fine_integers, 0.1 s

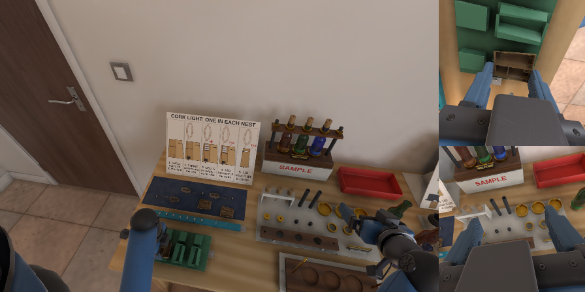R 452 -328 303, 82 0 -57, 0 -100 0, 94. L 330 272 44, 0 0 -100, -100 -1 0, 54. Base. Camera 109 15 866, 67 12 -73, 18 -98 0
45242,-32798,30284,-27867,18,-14491,9400,33049,27192,4430,22312,-22116,-25,5390,0,0,0

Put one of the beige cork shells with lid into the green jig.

45229,-32825,30324,-27865,18,-14497,9400,33058,27192,4505,22315,-22117,-20,5000,4,-3,0
